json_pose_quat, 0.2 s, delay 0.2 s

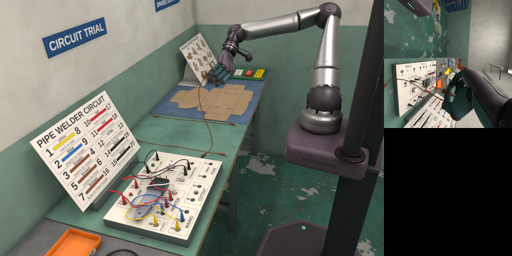R 458 82 1132, 52 48 -71, -67 74 1, 0, tips 18 35 106, 19 55 108, 7 45 63, -10 43 56, -22 42 51. Base. Camera -59 1083 1591, 46 -73 -50, -86 -50 -7
{"arm": {"position": [0.458, 0.082, 1.132], "rotation": [0.356, -0.332, 0.862, 0.142], "gripper": 0.000, "thumb": [0.018, 0.035, 0.106], "index": [0.019, 0.055, 0.108], "middle": [0.007, 0.045, 0.063], "ring": [-0.010, 0.043, 0.056], "little": [-0.022, 0.042, 0.051]}, "base": [0.000, 0.000, 0.000]}

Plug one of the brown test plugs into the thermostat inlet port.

{"arm": {"position": [0.531, 0.094, 1.149], "rotation": [0.424, -0.337, 0.822, 0.178], "thumb": [0.018, 0.038, 0.105], "index": [0.019, 0.052, 0.106], "middle": [0.007, 0.044, 0.066], "ring": [-0.010, 0.042, 0.058], "little": [-0.021, 0.041, 0.052]}}
